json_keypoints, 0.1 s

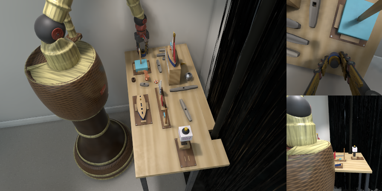R 267 498 26, -1 -1 -100, -74 -67 1, 39. Camera 710 -625 1098, -24 56 -80, 95 30 -7
{"arm": {"points": [267.7, 499.2, 146.1, 288.6, 518.0, 25.8, 245.0, 478.6, 26.4]}}

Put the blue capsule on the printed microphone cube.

{"arm": {"points": [267.3, 499.2, 168.4, 274.3, 505.2, 48.3, 259.1, 491.9, 48.5]}}
